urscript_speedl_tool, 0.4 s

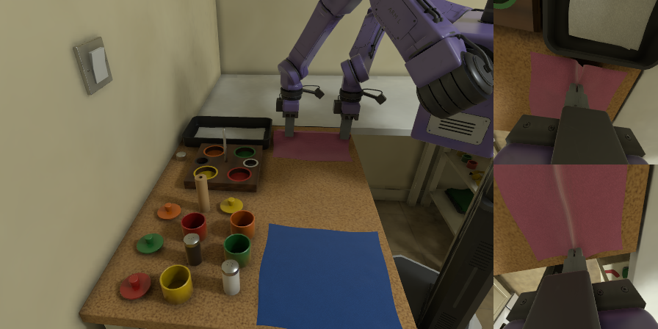R 306 490 916, 0 100 0, 13 0 99, 2. L 129 489 941, 0 100 0, 13 0 99, 2. Base. Camera 532, -1 55 84, 100 3 0

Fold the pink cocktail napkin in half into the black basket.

speedl(in_tool([0.007, 0.008, -0.115, -0.02, 0.05, 0.00]), a=5) # right
rq_move(247) # right
speedl(in_tool([0.008, 0.003, -0.114, -0.02, 0.03, 0.00]), a=5) # left
rq_move(247) # left
set_base([0.000, 0.000, 0.000])
